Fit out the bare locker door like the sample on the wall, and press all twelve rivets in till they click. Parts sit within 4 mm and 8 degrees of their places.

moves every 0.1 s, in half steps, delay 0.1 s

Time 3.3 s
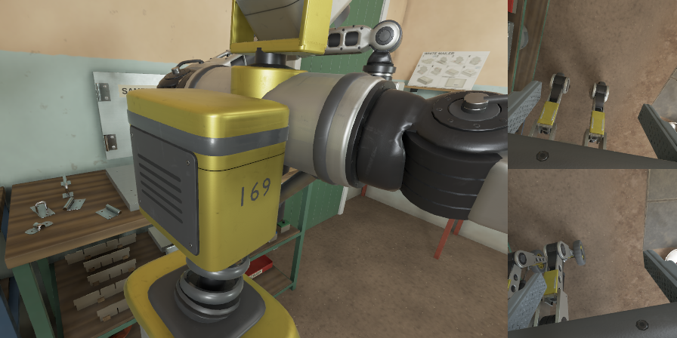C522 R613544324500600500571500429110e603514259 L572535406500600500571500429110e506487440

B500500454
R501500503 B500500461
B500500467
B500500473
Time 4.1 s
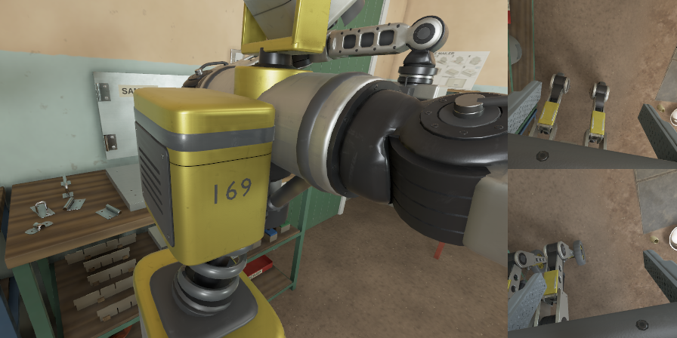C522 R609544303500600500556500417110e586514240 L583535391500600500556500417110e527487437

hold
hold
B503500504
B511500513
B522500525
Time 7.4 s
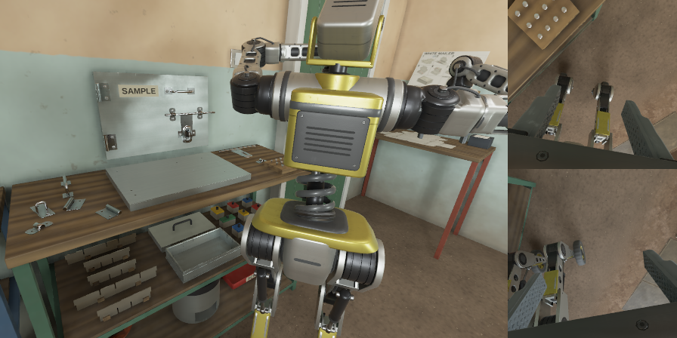C522 R653544451500600500596500474110e676514388 L568537501500600500596500473070e498488501

L373528490496504503460e377520487
L369528488496506503482
L369528488497506501500
L369530490497504501500
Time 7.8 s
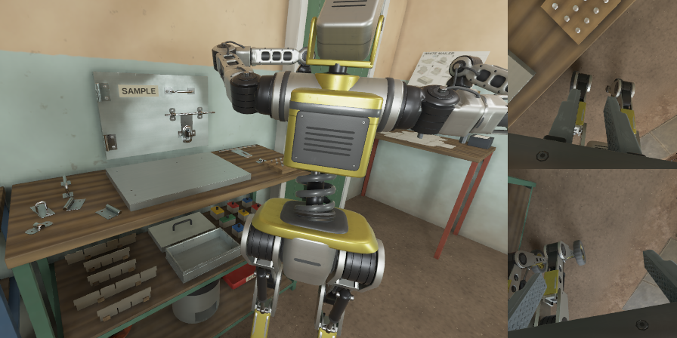C522 R653544451500600500596500474110e676514388 L541543498500600498595500469022e473493499

L367528489496504503500
L367528489496506503500
L368528487
L368528487498504504500
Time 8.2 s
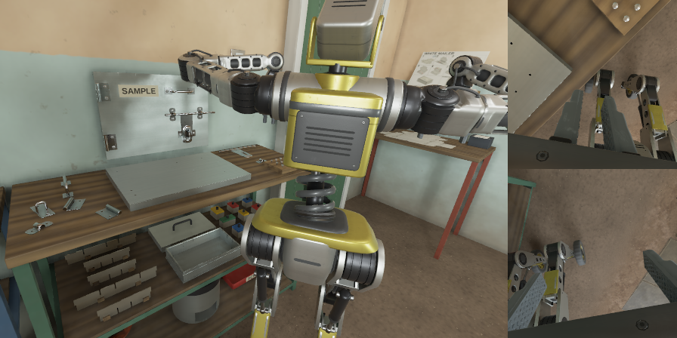C522 R653544451500600500596500474110e676514388 L513549496499600496594499466022e447502486

L367528484498506504500
L367530484496506503500
L369528479497506501500
L370528473499506502500e463546365
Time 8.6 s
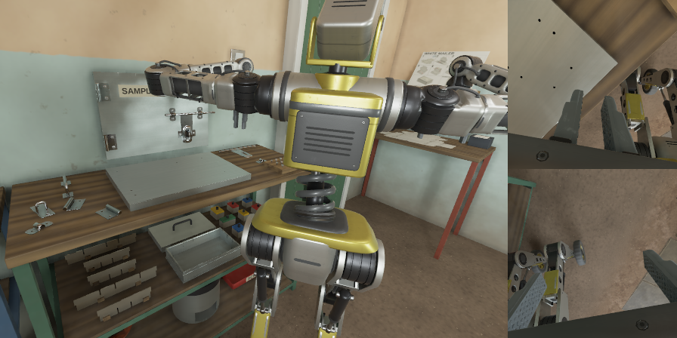C522 R653544451500600500596500474110e676514388 L485555493499600495593499463022e428513461

L374528457498506504500e475548362
L380530444496504503500e489534358
L387532430496504503500e505502352
L393530419498506504500e519466346
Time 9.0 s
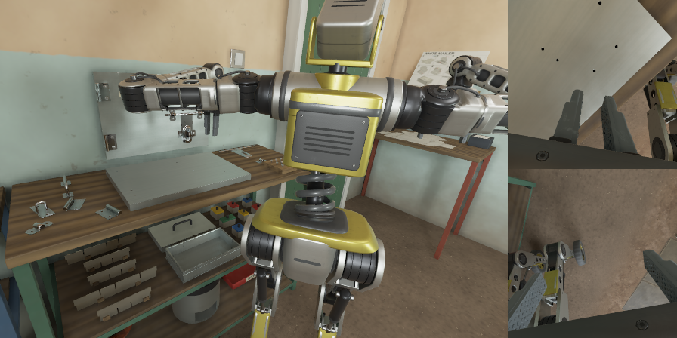C522 R653544451500600500596500474110e676513388 L460561483498600494591499459022e422522432

L396526414498506504500e535460350
L397524415498504504500e547480371
L398526417497504501500e551498394
L402528424497506501500e544500417
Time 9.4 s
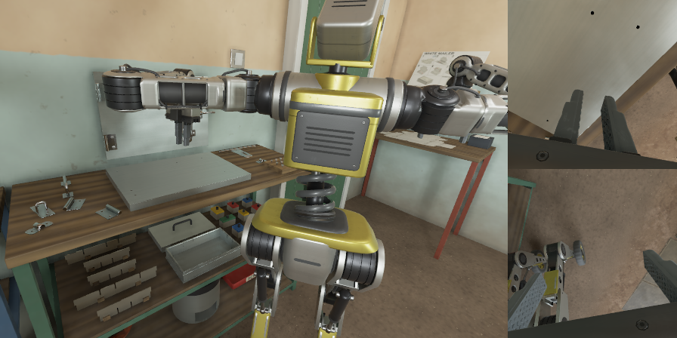C522 R653544451500600500596500474110e676513388 L438567465496600493590500456022e428516401

L431518450e531502451
L465508476
L484504492
L487504494499500502500
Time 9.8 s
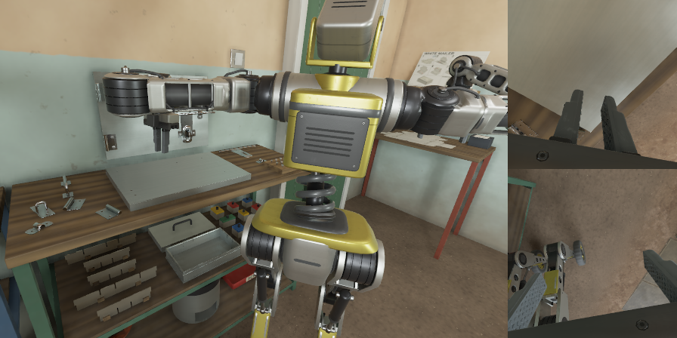C522 R653544451500600500596500474110e676514388 L425570456496600492589500454022e435517389

L488504492
L487504491
L487504491
L487502491500502500500
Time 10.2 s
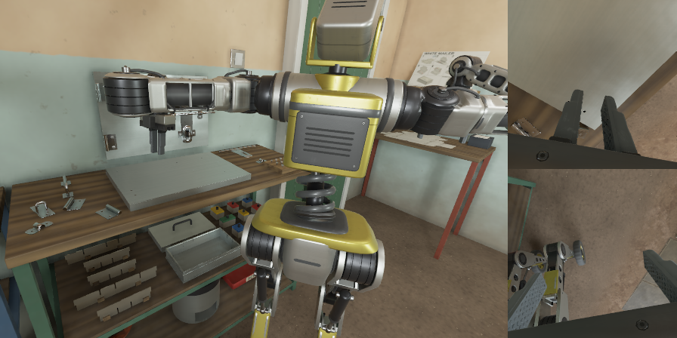C522 R653544451500600500596500474110e676514388 L423571454496600492589500454022e436517388

L487502491
L488504492e503480499
L488506492498502499500e503418504
L488504492e507358521
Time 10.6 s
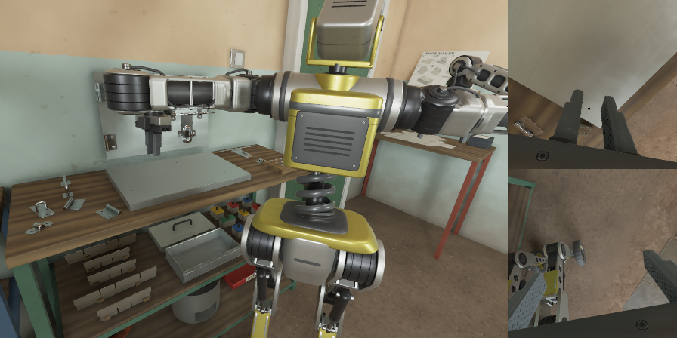C522 R653544451500600500596500474110e676514388 L420572452496600492588500453022e437515386

L487502494e512344542
L488502496e515376550
L490502497e514410547
L491502496e513428545
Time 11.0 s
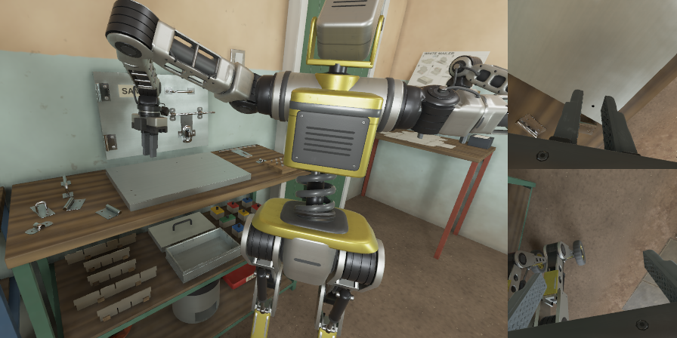C522 R653544451500600500596500474110e676514388 L417573451496599491588499452022e439487394

L493500496e510452534
hold
hold
hold
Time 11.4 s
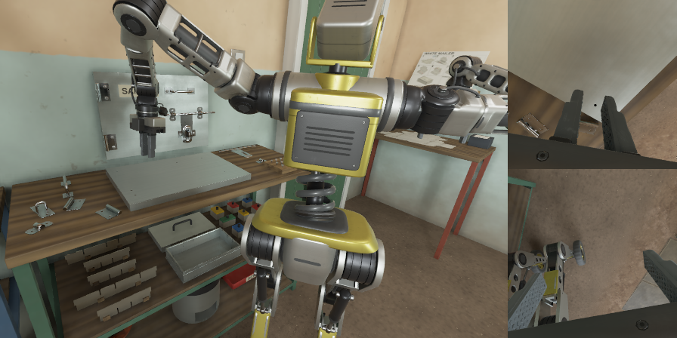C522 R653544451500600500596500474110e676513388 L416573451496600491588499452022e441477401

L476506495499500502500
L446512491
L416518485499504502500
L395522477
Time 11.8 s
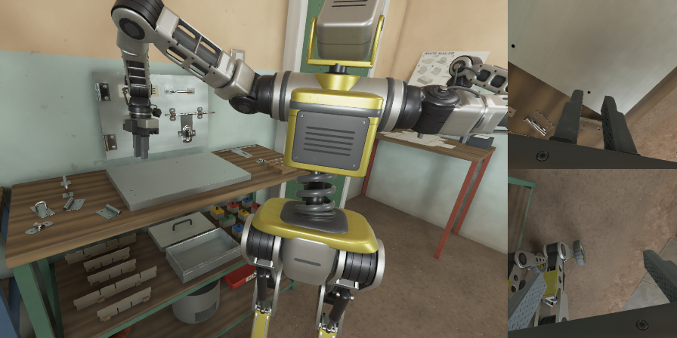C522 R653544451500600500596500474110e676513388 L409574449495599491588500452022e439478401

L387526461497504501500
L388526446497504501500
L397526428499506502500
L406526415499506502500
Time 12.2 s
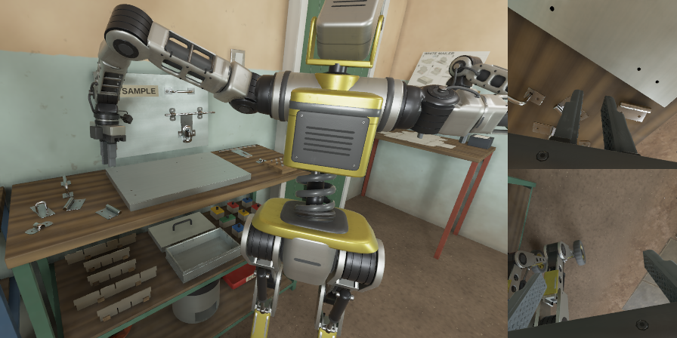C522 R653544451500600500596500474110e676513388 L385580440495599490586499449022e434487403

L411526410496504503500
L411526410496504503500
L410528417498504504500
L414530426499504502500
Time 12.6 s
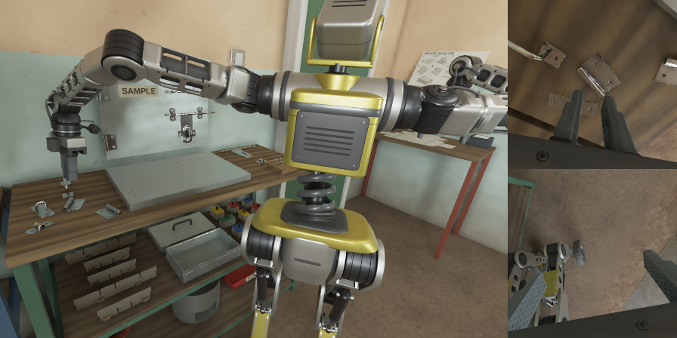C522 R653544451500600500596500474110e676513388 L366585421493599489585499447022e430499401

L438536449
L465536471499502502500
L484524487
hold
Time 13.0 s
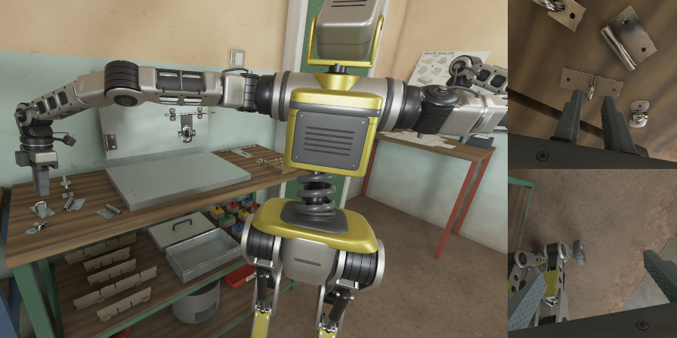C522 R653544451500600500596500474110e676513388 L355592412493599489583500445022e426513406

hold
hold
L498518495497502501500
L496536491
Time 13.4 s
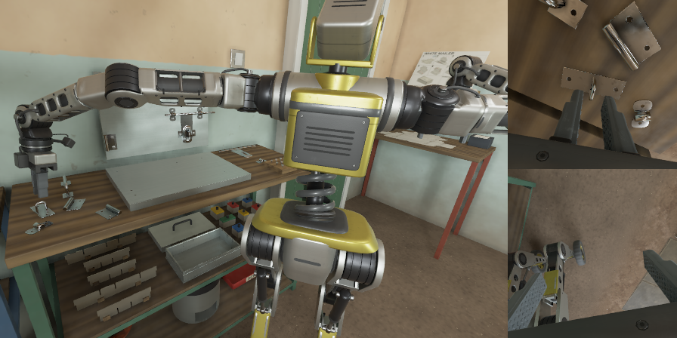C522 R653544451500600500596500474110e676513388 L354593412492599488583500445022e426515407

L496538496500502500500
L498528499
L500518500
L500512500
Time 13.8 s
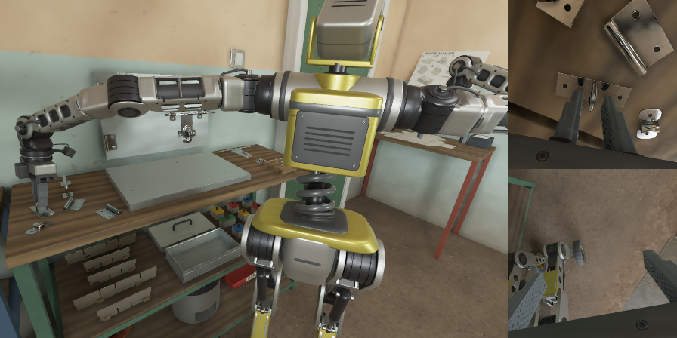C522 R653544451500600500596500474110e676513388 L354600411492599488583500444022e425520409

hold
L500502500500500500478
hold
hold
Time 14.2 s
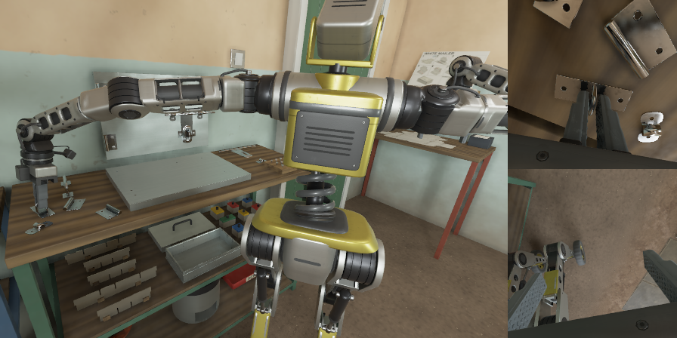C522 R653544451500600500596500474110e676513388 L354601411492599488583500444004e425522409

hold
L502498501
L511480510500496500500
L522464522500490500500
L549464549500482500500
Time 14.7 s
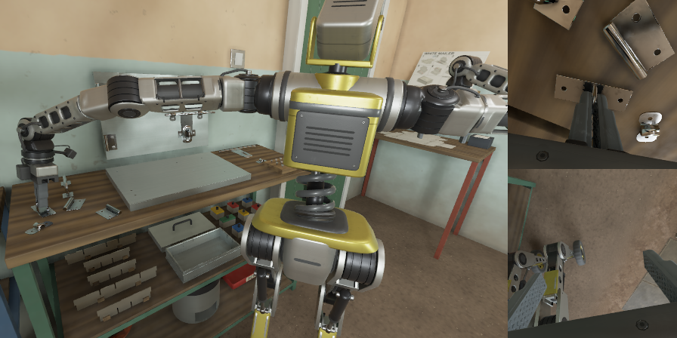C522 R653544451500600500596500474110e676513388 L355600412492599488583500445004e426519408

L572476574500472500500
L587484589500466500500
L594488594501464498500
L599490592501464498500
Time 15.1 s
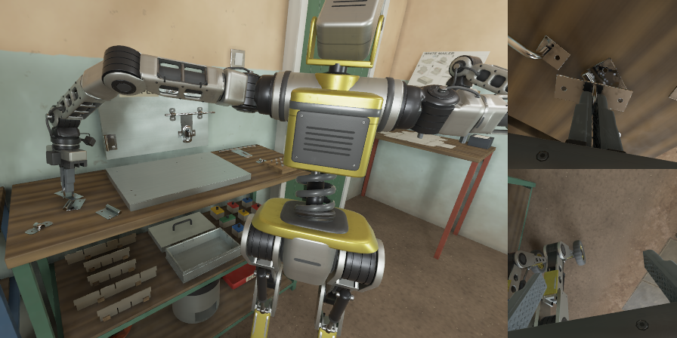C522 R653544451500600500596500474110e676513388 L368594425493599486592501461004e428505404

L601492589501462498500
L607492581501462498500
L613490573501462498500
L620490565501464498500
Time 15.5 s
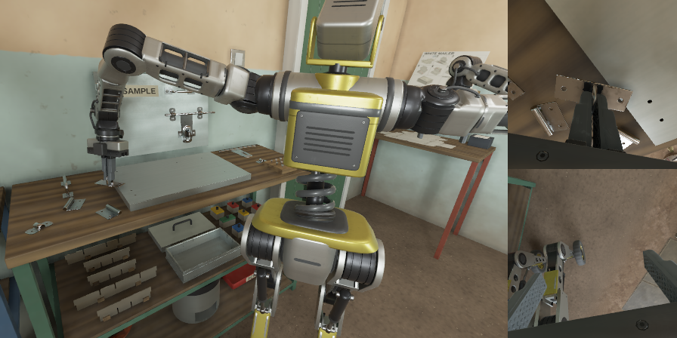C522 R653544451500600500596500474110e676513388 L390592444498599485599500487004e429495408

L622490559503464499500
L623490558501462498500
L621490558501462498500
L618492564501464498500
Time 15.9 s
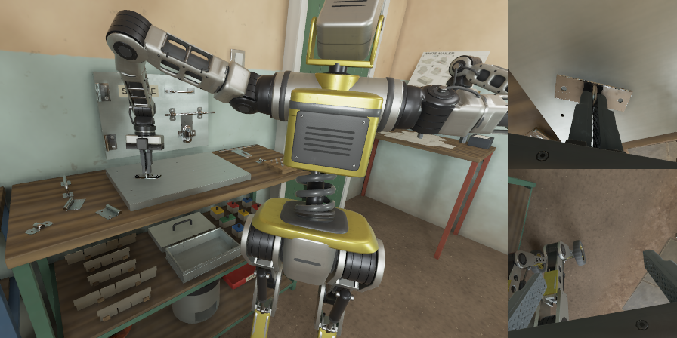C522 R653544451500600500596500474110e676513388 L415590456502599485599500513004e430488412

L616492567500464500500
L613490573500462500500
L612490576501462498500
L607492576501462498500e478548565
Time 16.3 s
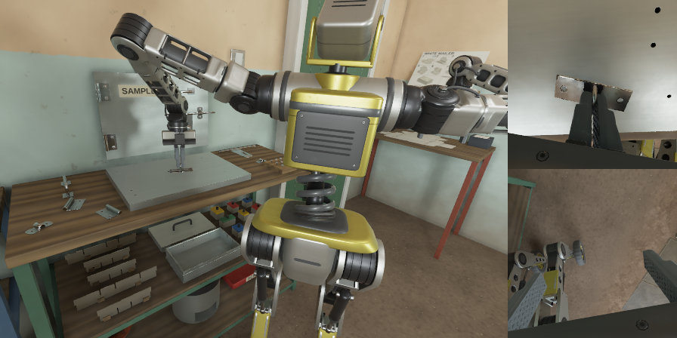C522 R653544451500600500596500474110e676513388 L440588471505599486592501539004e427489422

L601494571500464500500e481556569
L579504556500474500500e486552563
L553518538501482498500
L526516520
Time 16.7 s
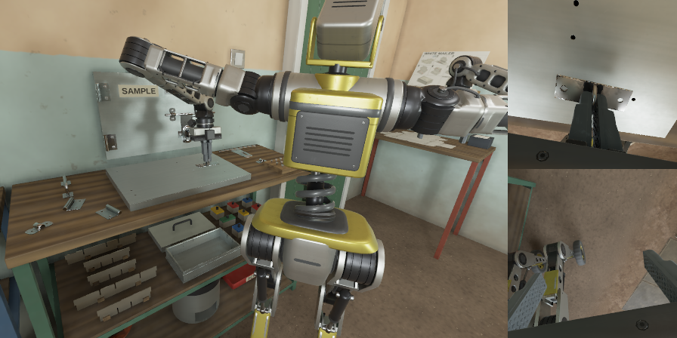C522 R653544451500600500596500474110e676514388 L461587485508599488580501559004e424500437

L508506506500496500500
L500500500
hold
hold
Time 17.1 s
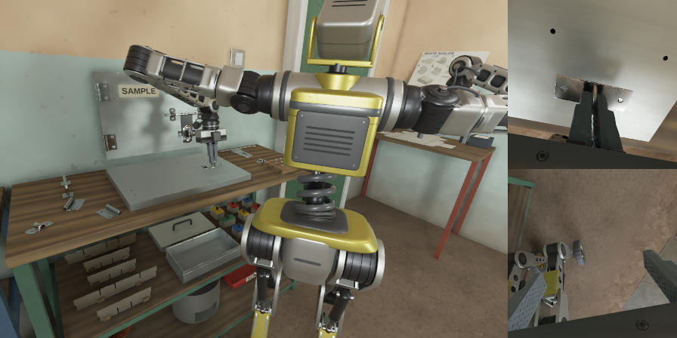C522 R653544451500600500596500474110e676513388 L465589488509599489578500563004e423503440

hold
L517512488
L531524478502500501500
L527526482
L510522494
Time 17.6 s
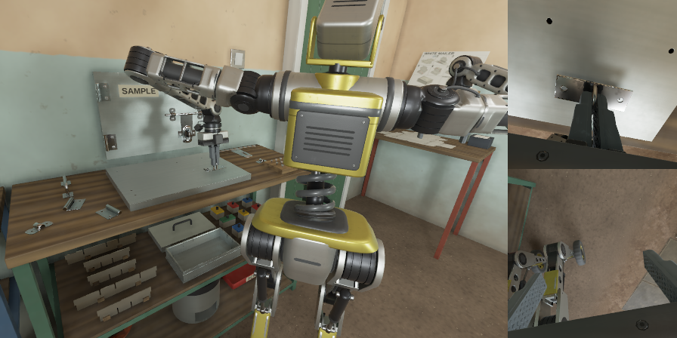C522 R653544451500600500596500474110e676513388 L468591485509599489578500563004e423503441

L501518498
L500512500
hold
hold
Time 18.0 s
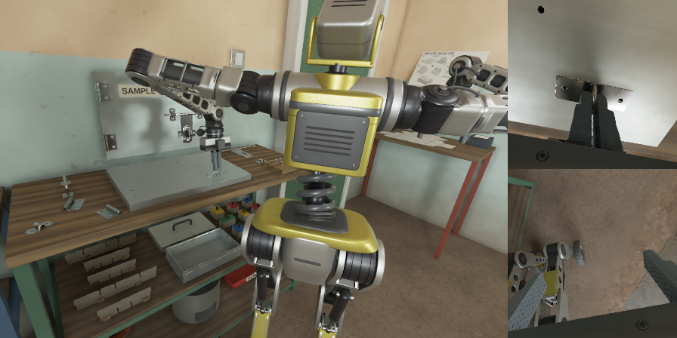C522 R653544451500600500596500474110e676513388 L469595484509599489578500563004e423505443

hold
L499502502500500500518
hold
hold
hold
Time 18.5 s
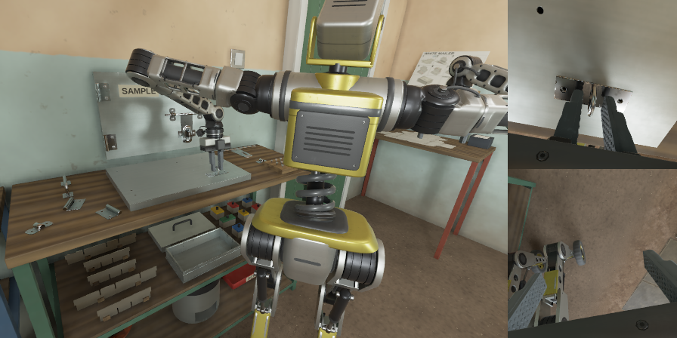C522 R653544451500600500596500474110e676513388 L469595484509599489578500563022e423505443

L502490505
L503474517502500501500
L506470546504500504500
L511482581508500506500
